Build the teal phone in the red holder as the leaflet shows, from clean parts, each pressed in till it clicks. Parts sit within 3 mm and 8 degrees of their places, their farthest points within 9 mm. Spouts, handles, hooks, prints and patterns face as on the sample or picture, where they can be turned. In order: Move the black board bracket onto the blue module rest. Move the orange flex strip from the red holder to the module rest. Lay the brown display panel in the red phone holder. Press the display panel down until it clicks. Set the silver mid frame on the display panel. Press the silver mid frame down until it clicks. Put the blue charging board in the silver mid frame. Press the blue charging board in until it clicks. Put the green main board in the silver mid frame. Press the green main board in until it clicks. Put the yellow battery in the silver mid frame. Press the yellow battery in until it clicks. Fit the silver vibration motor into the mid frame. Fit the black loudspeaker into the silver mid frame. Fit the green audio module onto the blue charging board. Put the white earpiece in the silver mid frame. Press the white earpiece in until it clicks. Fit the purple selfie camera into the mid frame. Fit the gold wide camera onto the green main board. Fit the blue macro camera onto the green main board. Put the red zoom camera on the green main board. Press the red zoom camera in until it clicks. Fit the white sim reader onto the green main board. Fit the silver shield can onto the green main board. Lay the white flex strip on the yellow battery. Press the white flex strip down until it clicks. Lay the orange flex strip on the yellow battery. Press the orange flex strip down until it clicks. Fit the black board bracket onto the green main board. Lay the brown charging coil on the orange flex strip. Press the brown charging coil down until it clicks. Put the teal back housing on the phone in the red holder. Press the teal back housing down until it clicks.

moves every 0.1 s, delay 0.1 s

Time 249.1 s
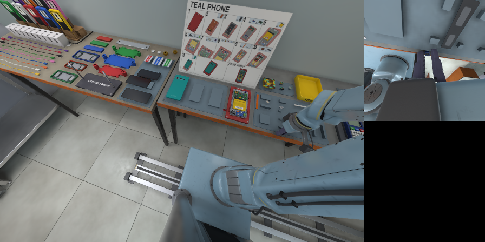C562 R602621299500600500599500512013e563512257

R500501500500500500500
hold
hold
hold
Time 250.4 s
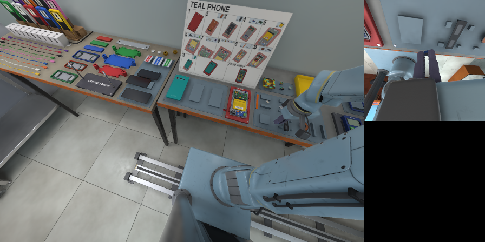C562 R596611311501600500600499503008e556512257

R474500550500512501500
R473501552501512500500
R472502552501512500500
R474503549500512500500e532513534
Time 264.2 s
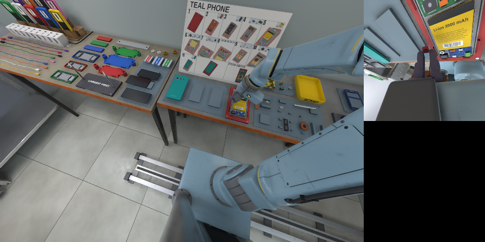C562 R556610337471595507585529457010e567514267

R513500510508464492500
R513500509507464492500
R513501510507463492500
R513501509506463492500
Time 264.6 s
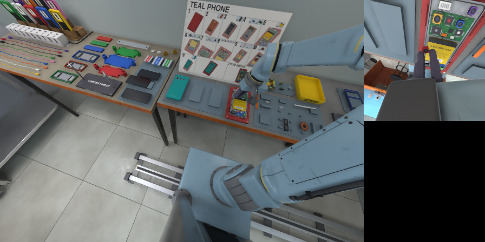C562 R561610341480598505597519512010e572515270

R513501509505463492500e518506508
R513501509504464493500e519507508
R513502509503463493500
R512502509502463493500
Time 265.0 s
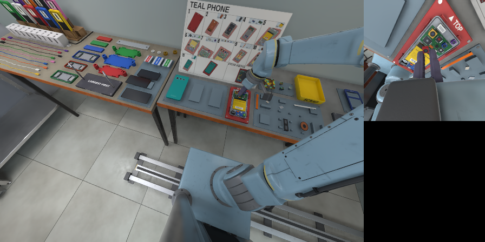C562 R567611345489599503576507564010e580518274

R511503508501467494500
R510504507501471495500
R507506505500478496500
R504507504500486497500
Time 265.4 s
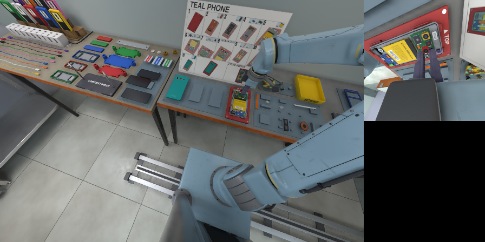C562 R572612349497600501538500593010e586521278

R502505502500493499500
R501502500
hold
hold
hold
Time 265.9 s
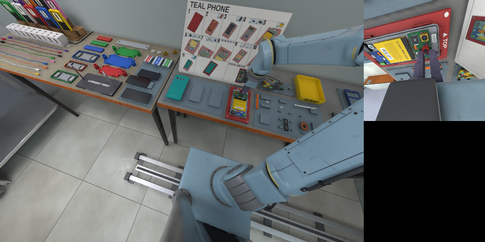C562 R573614350498600501529500596010e588522280

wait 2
R501502500499500497500
R503504500498501493500
R502504500497500493500
R502503499498500495500
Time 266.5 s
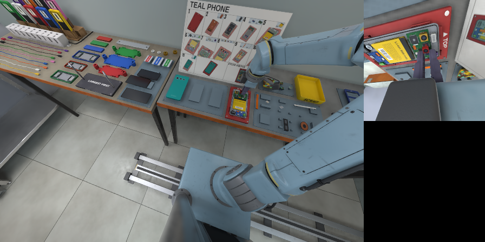C562 R573615349503600499530500596010e586522281

R501502500499500497500
R500500500
hold
hold
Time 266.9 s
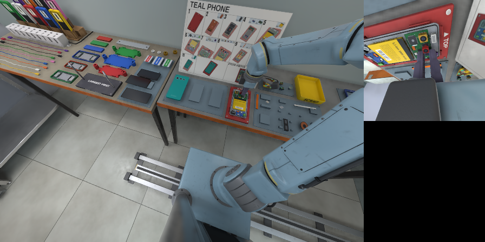C562 R574616349508600497530500596010e585522283

R500501500
R500502500
R500503500
R500503500
hold
